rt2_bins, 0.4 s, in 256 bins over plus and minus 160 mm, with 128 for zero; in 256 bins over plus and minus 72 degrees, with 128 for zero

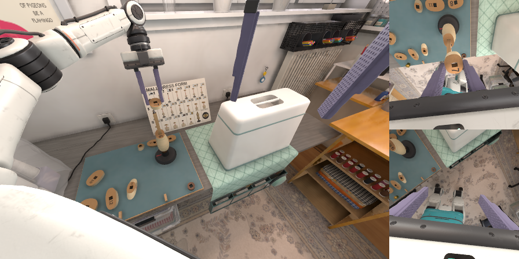R 370 -35 516, 0 0 -100, 0 -100 0, 128. L 501 326 360, -27 -25 -93, 67 -75 0, 43. Base. Camera 146 29 632, 67 25 -70, 35 -94 0

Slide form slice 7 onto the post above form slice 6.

0 128 128 128 128 128 128 0 115 129 114 128 128 128 178 128 128 128
